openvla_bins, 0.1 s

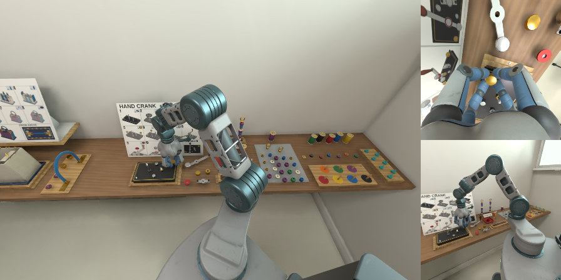R -190 111 864, 0 71 71, -44 63 -63, 17, tips 0 -17 157, 18 0 156, 0 19 157, -19 0 157. Base. Head -43 45. Camera 743, 0 -71 -71

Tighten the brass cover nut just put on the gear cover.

127 128 128 128 156 156 5 128 128 128 128 128 128 128 128 128 128 128 128 128 128 128 128 128
